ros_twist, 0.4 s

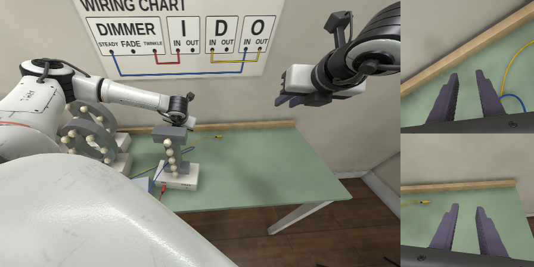R 586 46 338, 60 28 -75, 42 -91 0, 31. L 501 415 98, 38 37 -85, 33 -91 -25, 31. Base. Head 35 45. Camera 137 47 572, 58 41 -71, 57 -82 0

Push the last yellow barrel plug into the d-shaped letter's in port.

right_twist: {linear: {x: 0.000, y: 0.000, z: 0.000}, angular: {x: 0.00, y: 0.00, z: 0.00}}
right_gripper: {position: 0.031}
left_twist: {linear: {x: 0.067, y: -0.071, z: 0.002}, angular: {x: -0.14, y: -0.06, z: -0.72}}
left_gripper: {position: 0.031}
cmd_vel: {linear: {x: 0.000, y: 0.000}, angular: {z: 0.000}}
head: {pan: 0.00, tilt: 0.00}
